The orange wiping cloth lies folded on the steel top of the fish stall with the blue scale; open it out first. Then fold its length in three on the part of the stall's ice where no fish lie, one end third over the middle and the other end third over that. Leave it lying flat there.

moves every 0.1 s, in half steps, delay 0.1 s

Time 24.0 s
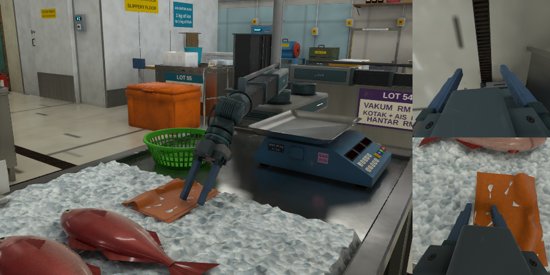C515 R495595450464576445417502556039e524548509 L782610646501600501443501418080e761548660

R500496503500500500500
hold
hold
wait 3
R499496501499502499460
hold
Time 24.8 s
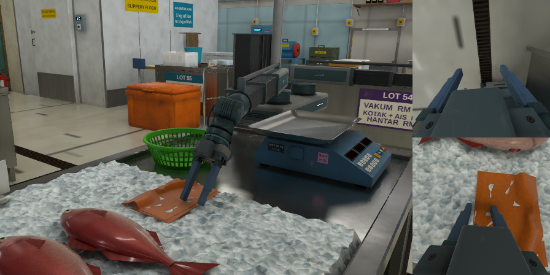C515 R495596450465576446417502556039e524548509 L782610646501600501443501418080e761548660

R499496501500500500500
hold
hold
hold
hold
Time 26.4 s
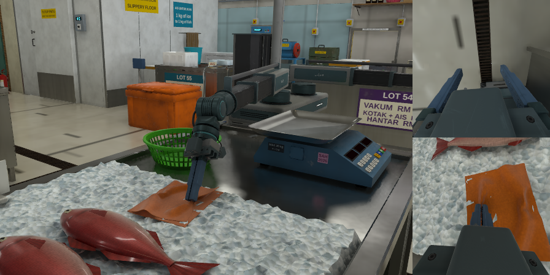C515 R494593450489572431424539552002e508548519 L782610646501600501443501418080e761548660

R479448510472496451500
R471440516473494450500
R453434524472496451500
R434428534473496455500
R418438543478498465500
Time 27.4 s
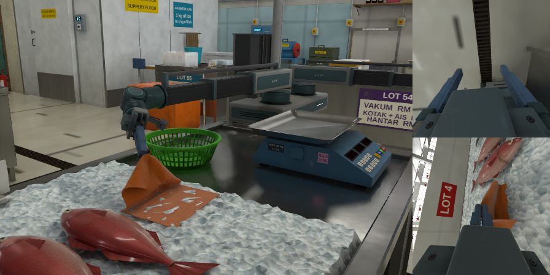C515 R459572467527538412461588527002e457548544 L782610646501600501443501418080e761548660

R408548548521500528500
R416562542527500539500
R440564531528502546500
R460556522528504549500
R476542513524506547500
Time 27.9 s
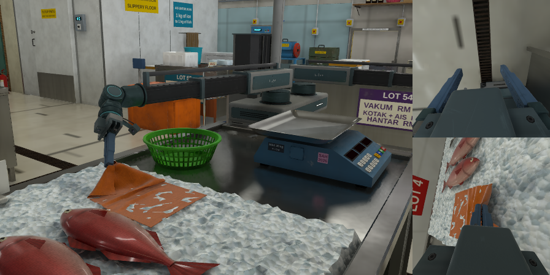C515 R438586478510561422437565543002e450548546 L782610646501600501443501418080e761548660

R478526512519506541500
R434514534512504525500
R393506555507500507500
R415500543
R468496516
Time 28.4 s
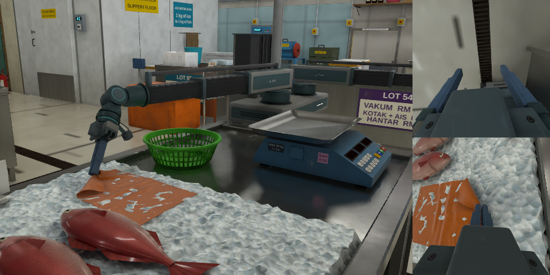C515 R424593485493571430425542551002e446548548 L782610646501600501443501418080e761548659

L501500501
R501496501
hold
hold
hold
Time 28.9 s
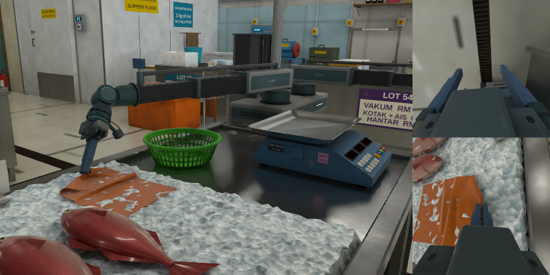C515 R420593487493572431425543551002e442548549 L782610646501600501443501418080e761548660

hold
R501496501
R501496501500500503500
R501498501506502528500
R501498501517506560500
R506494500529504577500
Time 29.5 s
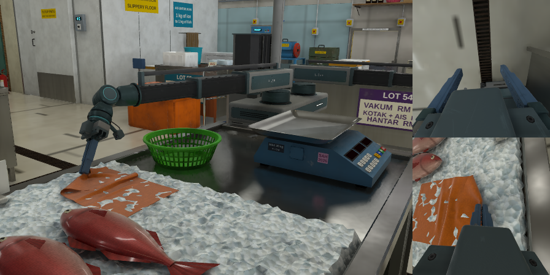C515 R420593487483572433421530553002e451548547 L782610646501600501443501418080e761548660

R506488500540502577500
R504488498551502568500
R513484493557504559500
R593482442548506543500
R693482383529506525500
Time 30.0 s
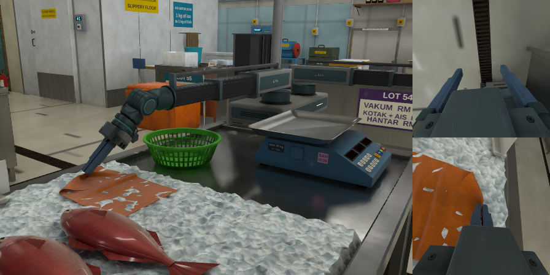C515 R422592486440570461423463552002e473548532 L782610646501600501443501418080e761548660

R749488350507504510500
R742496355493500496500
R668510398484498482500
R582522451482498472500
R518518490488500475500 L497496503
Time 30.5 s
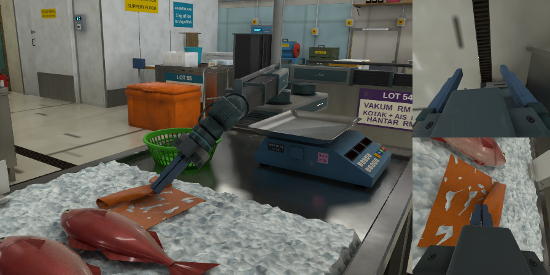C515 R476591452435568467427455551002e523548498 L782611646500600501443501418080e761548659

R506506500 L500496503
hold
hold
R496494504
hold
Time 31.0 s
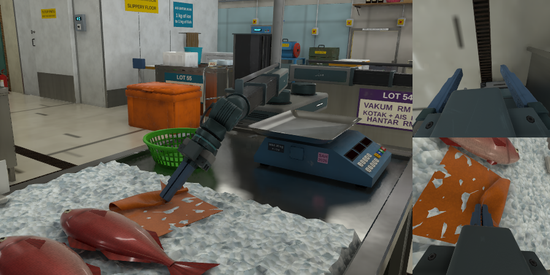C515 R479594450443573463422466553002e521548499 L782610646501600501443501418080e761548660

L499498501
hold
R502496504500496500500
R516496512500488500500
R530498523501480499500
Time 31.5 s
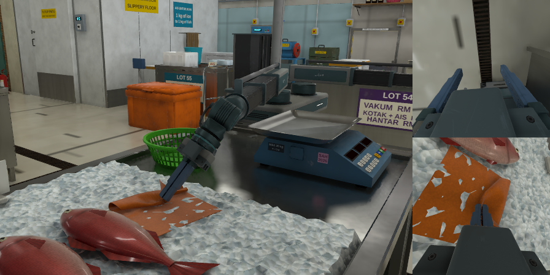C515 R480594451444573461420466550002e522548501 L782610646501600501443501418080e761548660

R545498531501474499500
R546498533501472499500
R539498529501474499500
R527498520501480499500
R514498511
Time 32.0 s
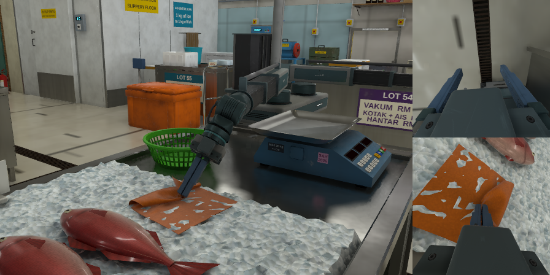C515 R490595458455574451411466531002e526548514 L782610646501600501443501418080e761548660

hold
hold
R500496503
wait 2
R497492503484500485500
R494482506462504461500
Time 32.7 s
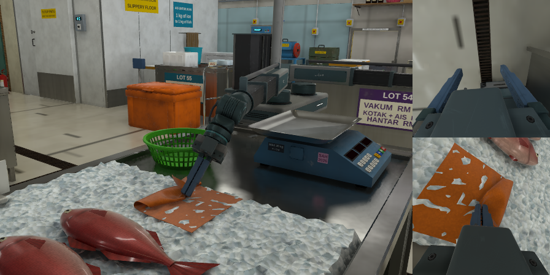C515 R491595458456575450410467530002e524548516 L782610646501600501443501418080e761548660

R485472513448512442500
R476464519447522434500
R419468556458526428500
R342478606471524426500
R299488637484516441500
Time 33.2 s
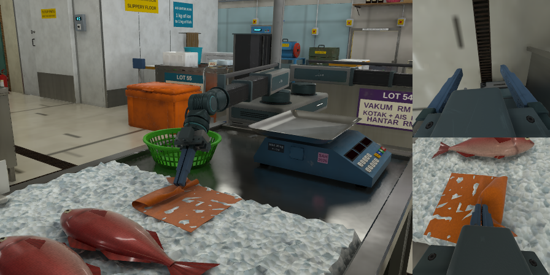C515 R478589467485565426418533547002e492548541 L782611646500600501443501418080e761548659

R307498634498508470500
R347510606508500491500 L501498501
R389520577514496497500
R433522547516496501500 L500498500
R463516528513496504500
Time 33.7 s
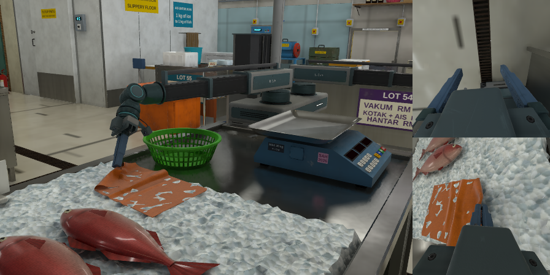C515 R437591495496569428429548550002e456548560 L782610646501600501443501418080e761548660

R482506516507498504500
R494500506503500503500
hold
R500496500
L499498501
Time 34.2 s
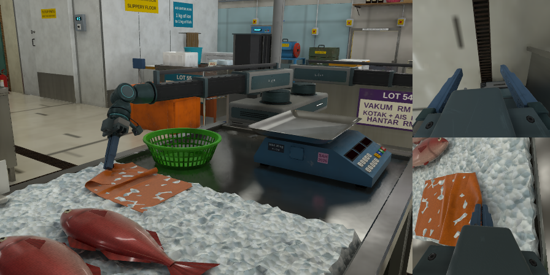C515 R433593498495573431427544552002e454548560 L782610646501600501443501418080e761548660

hold
hold
R503496503 L501498501
hold
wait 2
R499496501500500500516
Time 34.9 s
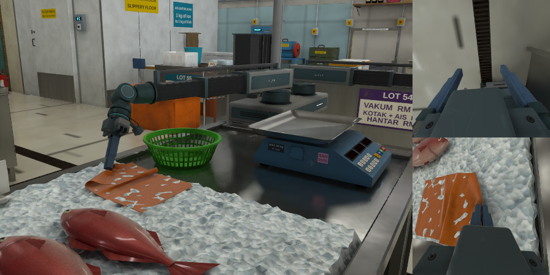C515 R433593498495573431427544552002e454548560 L782610646501600501443501418080e761548660

hold
hold
hold
hold
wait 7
R497482511492506512500
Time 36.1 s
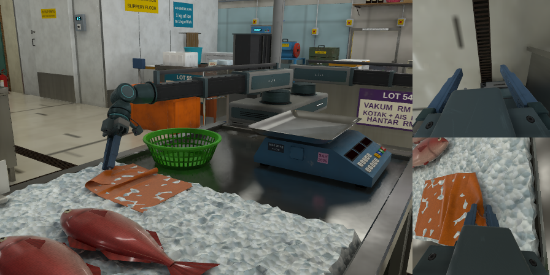C515 R433593498495573431427544552018e454548560 L782610646501600501443501418080e761548660

R498470520486510523500
R502470518490504534500
R506478506498496540500
R515486490502482538500
R522490480505470532500
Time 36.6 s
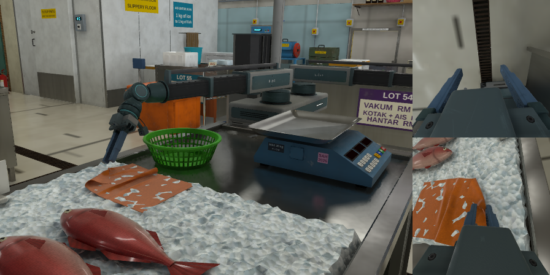C515 R434588500477565427418527550018e466548565 L782610646501600501443501418080e761548660

R525494474506462528500
R529498470506460525500
R530500465506458520500
R530502465506458514500
R522504471506462508500
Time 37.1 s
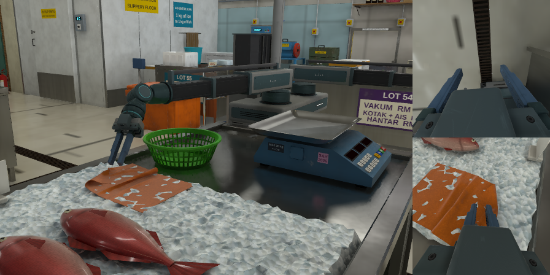C515 R441589492489565425402504518018e464548558 L782610646501600501443501418080e761548660

R518504478506472503500
R507502490503484500500
R503498497
R500496503
hold
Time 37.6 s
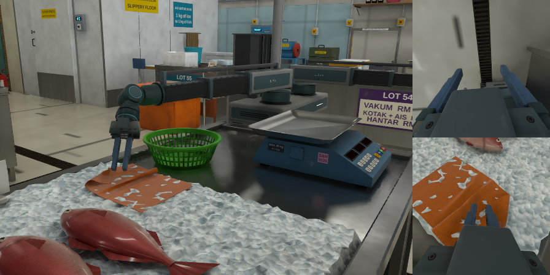C515 R444590488500567426400501500018e461548554 L782610646501600501443501418080e761548660

hold
hold
R493504490506516503497
R488512478510530504500
R488514469511536505500
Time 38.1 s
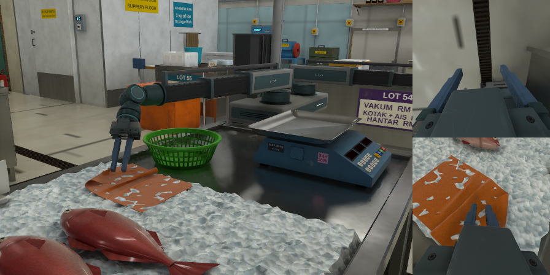C515 R443592485492570429401499511018e464548550 L782610646501600501443501418080e761548660

R487512473510534504500
R491506486507520501500
hold
R499496501500502500500
hold
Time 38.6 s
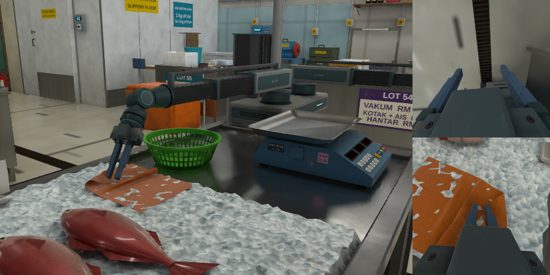C515 R441594481480573435404497526015e469548543 L782610646501600501443501418080e761548660

hold
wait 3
R497498500501500501500
R496500499504500501500
R496502499504500498500
R499502501504500498500
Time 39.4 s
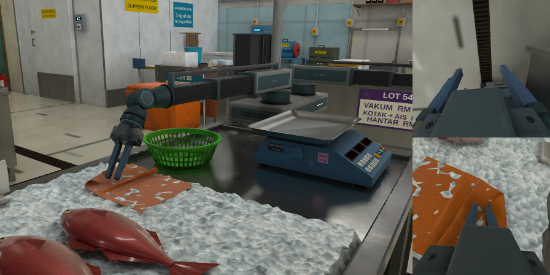C515 R440595481479574437404496526015e468548541 L782610646501600501443501418080e761548660

R500502503504500498500
R501502501504500498500
R499502501504500498500
R500502503
R499498501500500500500
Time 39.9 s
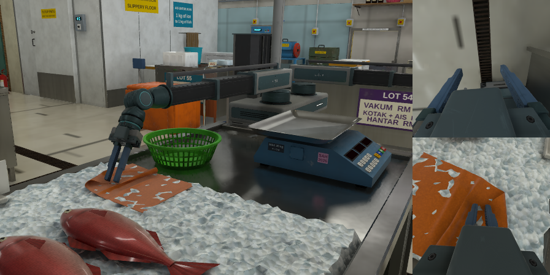C515 R440596481480577439404496526015e467547540 L782610646501600501443501418080e761547660

hold
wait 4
R499498501500500500535
R492498503
R485498505500500497500
R480498506498500496500
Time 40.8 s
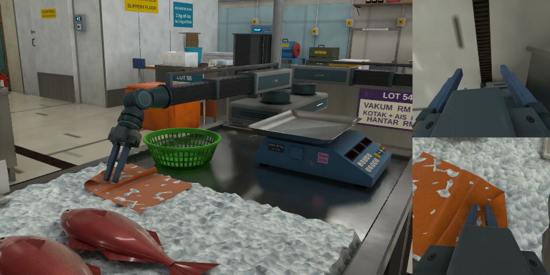C515 R439596481480577439404496526020e467548540 L782610646501600501443501418080e761548660

R480498506
R486498506
hold
hold
R500498503
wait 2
R493498504500500500530
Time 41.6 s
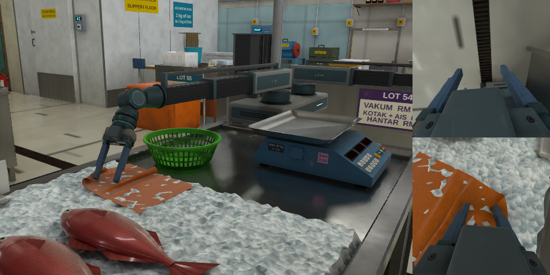C515 R436596482481576438404498526050e463548541 L782610646501600501443501418080e761548660

R486498506
R480498506500500497500
R483498506
R490498505
hold
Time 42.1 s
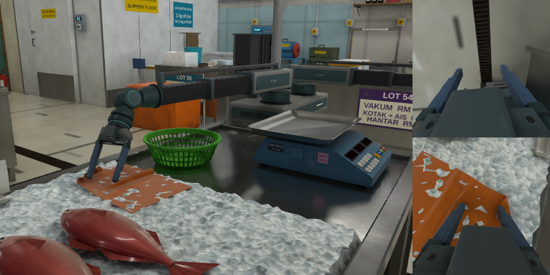C515 R433596483482577438404499526075e460548542 L782610646501600501443501418080e761548660

hold
hold
R497494503497500500500
R492474509485500505500
R488454513473500508500
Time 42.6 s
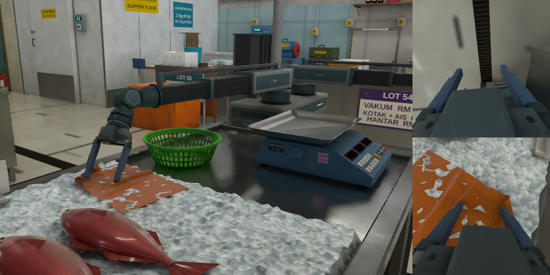C515 R432595483482575437404499526080e460548544 L782610646501600501443501418080e761548660

R493460513479500508500
R497482506492500503500
R500494500
hold
R502494504500498500460
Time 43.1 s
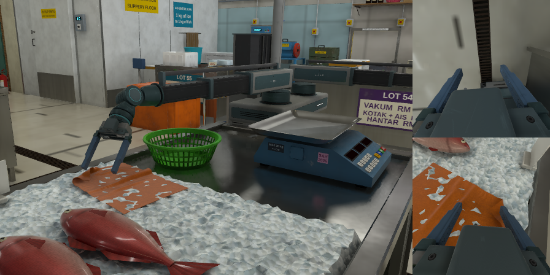C515 R431590485479567428404498526080e460548549 L782610646501600501443501418080e761548660

R505496510500486503460
R506498517502474504460
R503512517511476503500
R500524514518482501460
R500518506516490501460
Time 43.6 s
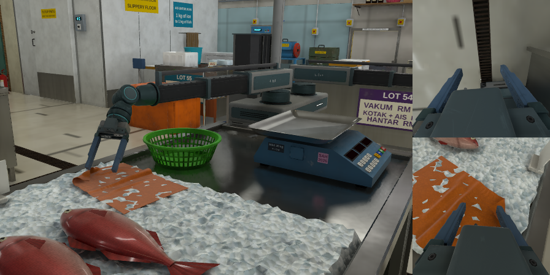C515 R432592487489570430401495511050e455548550 L782610646501600501443501418080e761548660

R499504504506498500471
hold
R500496503500500500500
hold
hold
R499496501
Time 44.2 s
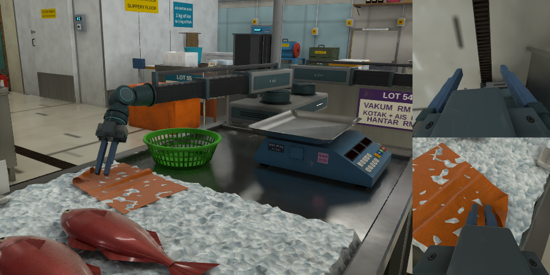C515 R431594488490573433400495508014e454548550 L782610646501600501443501418080e761548660

R494498503503500500500
R490502505504500501500
R493502504504500501500
R497502503503500500500
R500502503504500498500
R501502501
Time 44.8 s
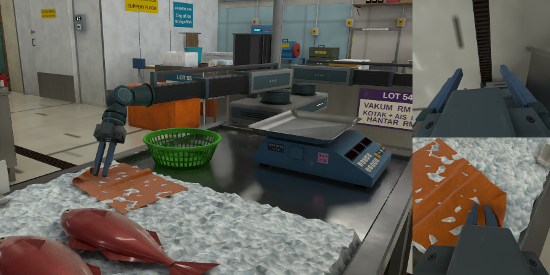C515 R430595488490576435401494508014e453548548 L782610646501600501443501418080e761548660

R501502501503500500500
R500502503504500501500
R499496501500500500500
R500496500
hold
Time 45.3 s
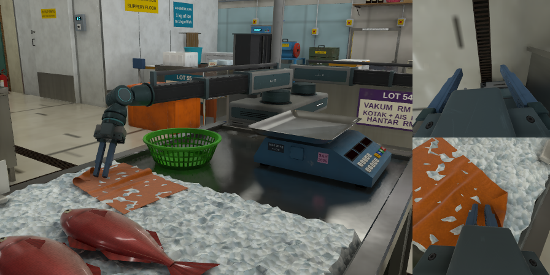C515 R430596488490577437400494508014e453547548 L782610646501600501443501418080e761547660

hold
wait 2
R490496502500500500540
R480496503500500497540
R476496505500500497540
R479496505500500497540
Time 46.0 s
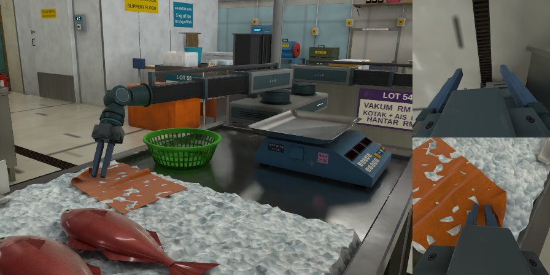C515 R428596488491576436400496508014e449548548 L782610646501600501443501418080e761548660

R480496503500500497540
R479496502500500497540
R486498503501500499538
R494498503500500500500
hold
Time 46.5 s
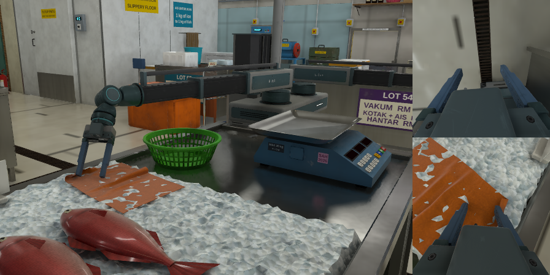C515 R423596489493576436400498508063e445548548 L782610646501600501443501418080e761548660

hold
hold
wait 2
R510478501487506502500
R523458502475514501500
R547458506476528502500
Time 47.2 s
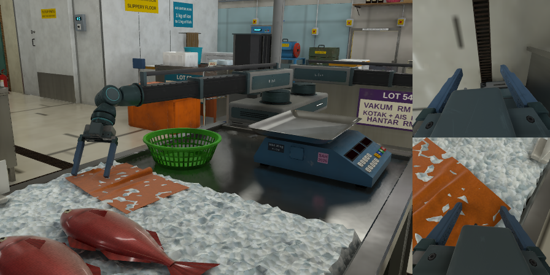C515 R424593489491572432401499511080e449548552 L782610646501600501443501418080e761548660

R561472505486540500500
R545484502493530502500
R516492501
hold
hold
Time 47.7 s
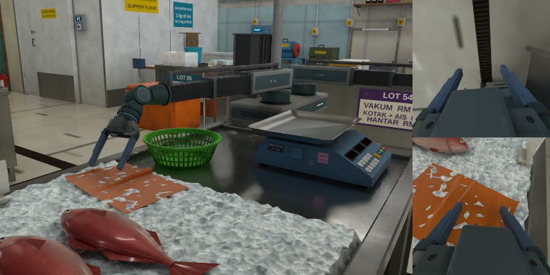C515 R433589489475566429405500532080e465548554 L782610646501600501443501418080e761548659

R501496501
hold
R511496503500506500468
R527496504500518500500
R544494503499528499500
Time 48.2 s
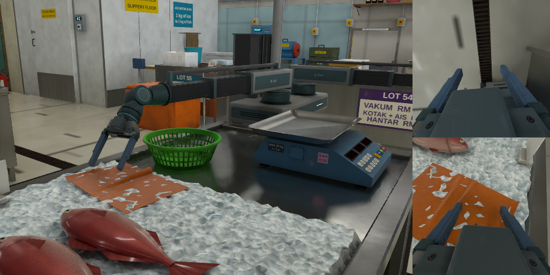C515 R435589489473566430406500535080e470548553 L782610646501600501443501418080e761548660

R552494503499536499500
R558500503501538499500
R558504503506538497500
R547512503508534494500
R533518503511524491500
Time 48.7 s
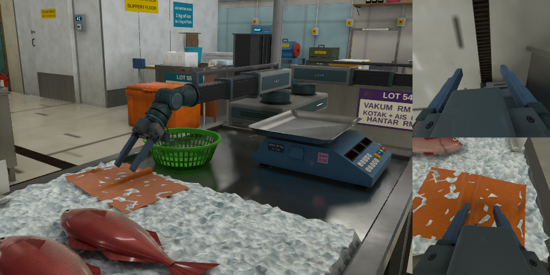C515 R450590489453567443422500563048e493548546 L782610646501600501443501418080e761548659

R517516502508512491500
R506506503504504496500
hold
hold
R500500503501500499500
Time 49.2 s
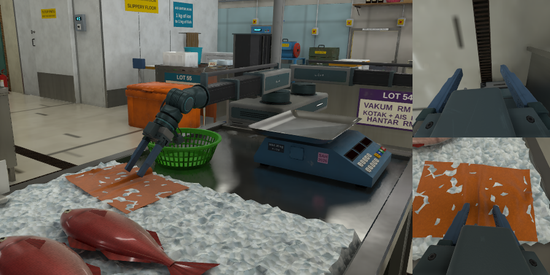C515 R453593489452572450428500569048e495548543 L782610646501600501443501418080e761548660

R500504503504500496500
R497506503504500496500
R497504503504500496500
R500502503503500497500
R501502501503500497500
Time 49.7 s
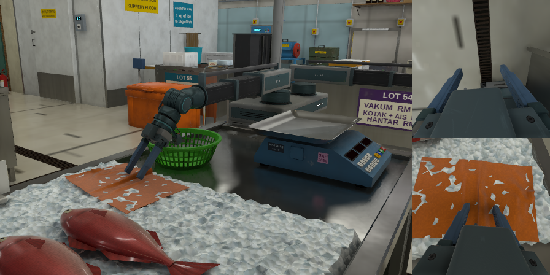C515 R453595489454576453428500569048e494548542 L782610646501600501443501418080e761548660

R501502501503500497500
R499502501503500497500
R500502503503500497500
R499498501500500500500
R499498501500500500500
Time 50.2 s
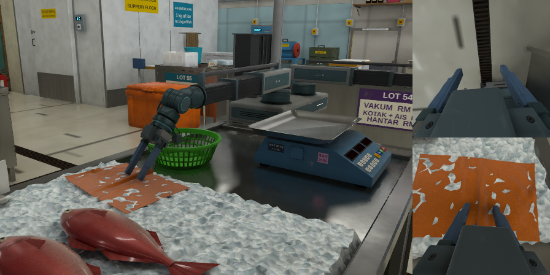C515 R453596489456577454428500569048e493547541 L782610646501600501443501418080e761547660

hold
hold
hold
hold
R499498501500500500500
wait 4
R500500503501500499522
hold
hold
R501500501501498499500
R503500500501494499500
R504500498501490499500
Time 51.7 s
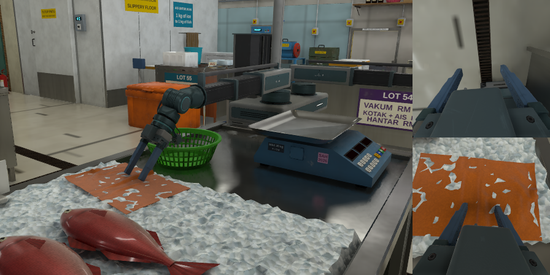C515 R453596489457577453426500568068e493548541 L782610646501600501443501418080e761548660

R508500497501486499500
R510500495501484499500
R508500497501484499500
R506500497501486499500
R506500497501490499500
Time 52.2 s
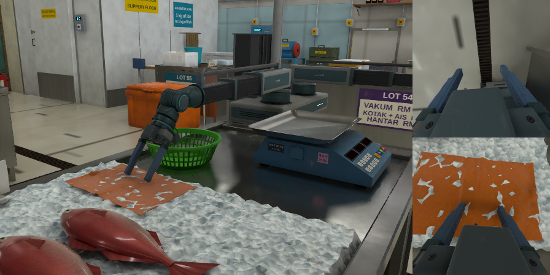C515 R456596488463577448419500558069e492548543 L782610646501600501443501418080e761548660

R503500497501494499500
hold
hold
R497486503493500504500
R496476504486500509500
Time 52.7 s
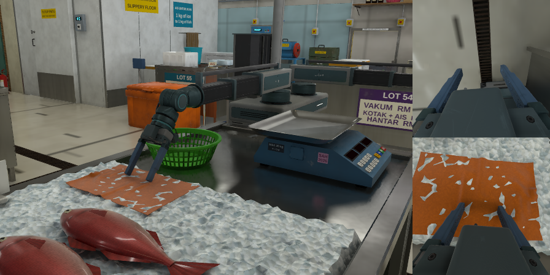C515 R456596488465577447417500555069e491548543 L782610646501600501443501418080e761548660

R497476503489500506500
hold
hold
R500496503
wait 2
R464486515494500503460
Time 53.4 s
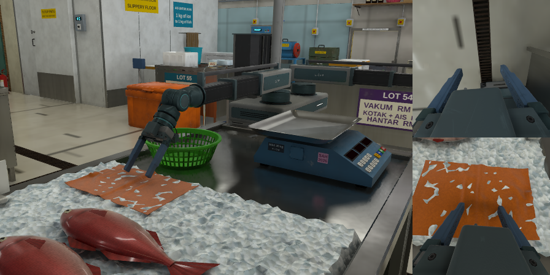C515 R456593488462572442417500555070e493548547 L782610646501600501443501418080e761548660

R427480527492500506460
R399484539493500504460
R396494542499500501500
R411506542507502498466
R437514534511502497500
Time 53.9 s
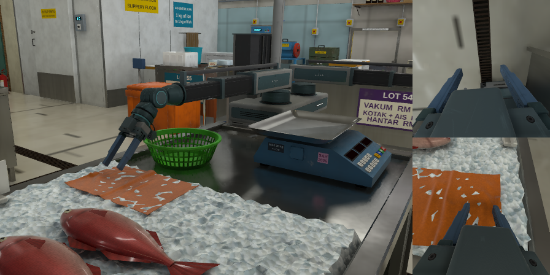C515 R433592497460570441417500555033e473548555 L782610646501600501443501418080e761548660

R467508521510500498500
R489500509
hold
R500496503
hold
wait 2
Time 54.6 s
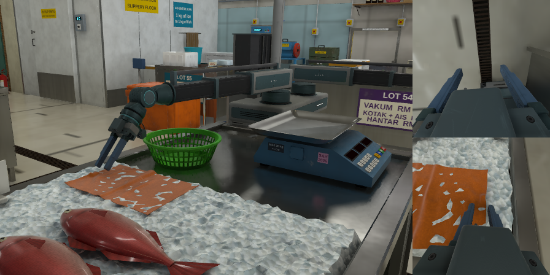C515 R428593500461573444417498555028e469548555 L782610646501600501443501418080e761548659

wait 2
R497498500501500499500
R493502499503500497500
R490502499503500497500
R494502500503500497500
R499504501504500498500
